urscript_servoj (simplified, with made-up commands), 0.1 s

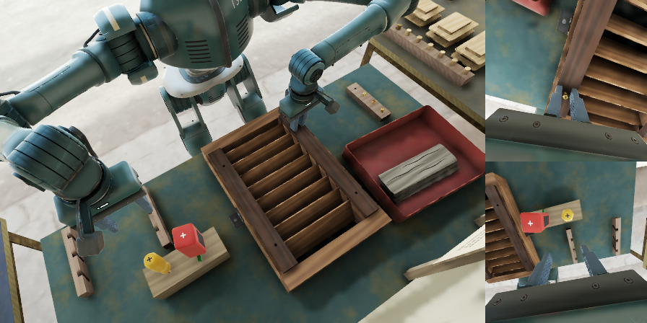R joints 111 62 -86 92 -79 112 -147, 446 -360 277, -1 0 -100, 0 -100 0, 56. L joints 96 36 -99 124 -88 83 -88, 345 101 90, -1 0 -100, 10 -100 0, 17. Torso joints 335. Base. Camera 708 -236 743, -46 19 -87, 51 86 -8
right: servoj([1.9338, 1.0763, -1.4995, 1.5999, -1.3739, 1.9600, -2.5741])
right: rq_move(124)
left: servoj([1.6790, 0.6360, -1.7287, 2.1595, -1.5443, 1.4431, -1.5312])
left: rq_move(217)
set_torso([0.335])
set_base([0.000, 0.000, 0.0000])

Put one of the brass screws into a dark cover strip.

left: rq_move(209)
